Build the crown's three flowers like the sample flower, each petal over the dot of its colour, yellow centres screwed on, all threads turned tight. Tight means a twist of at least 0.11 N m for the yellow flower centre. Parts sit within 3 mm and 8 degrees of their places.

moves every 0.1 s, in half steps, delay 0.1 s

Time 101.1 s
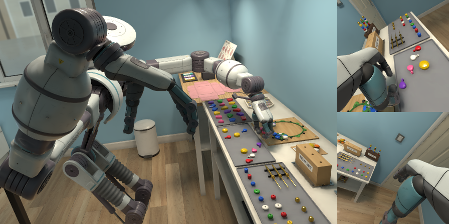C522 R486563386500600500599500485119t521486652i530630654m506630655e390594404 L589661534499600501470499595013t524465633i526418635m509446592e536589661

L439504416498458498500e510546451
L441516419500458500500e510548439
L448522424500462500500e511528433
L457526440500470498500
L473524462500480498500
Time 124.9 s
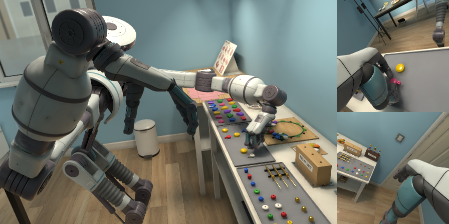C522 R486563385500600500599500485119t521486652i530630654m506630655e390594404 L580666525500600500576500565005t524461633i527426636m509445580e538612629

L565478574498426500500t501496498e490492610
L566494576498422500500t501495498i501505498m500500499e484496613
L568502577498422498500t501494498e481494606
L568502577500422498500i501506497m500500498e478490598
L568500577498420498500t500493497e478484589
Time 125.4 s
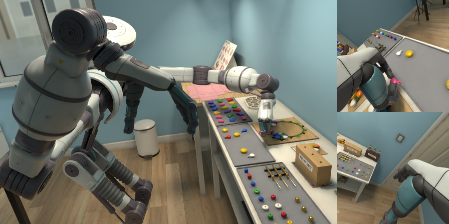C522 R486563386500600500599500485119t521486652i530630654m506630655e390594404 L596662543500600501521499598006t524462634i527426636m509445580e536609655

L566500576498420498500t501492497i502507496
L561504571498426498500
L555508564498436498500
L544516547500450498500i501507496
L530522533500466498500e492494521
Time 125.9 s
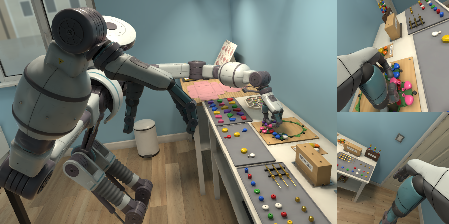C522 R485563386500600500599500485119t521486652i530630654m506630655e390594404 L612662562499600500455500589006t524461634i528426636m509445579e530605673

L517522518500482498500
L507516507
L500510500
L500506500
hold
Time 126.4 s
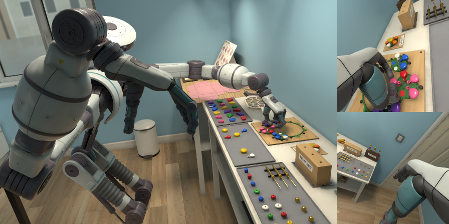C522 R486563386500600500599500485119t521486652i530630654m506630655e390594404 L616666567500600500441500581006t524461634i527426636m509445579e529605676

hold
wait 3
L500502498
L500506498
L498508500
L500508500
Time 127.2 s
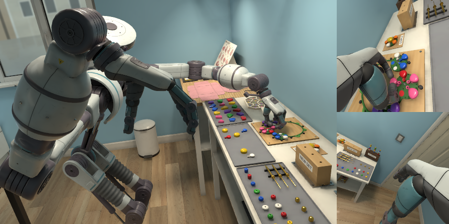C522 R486563386500600500599500485119t521486652i530630654m506630655e390594404 L616667566500600500441500581006t524461634i527426636m509445579e529606675

L500506500
hold
hold
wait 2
L500502500
Lt501494497i501506497
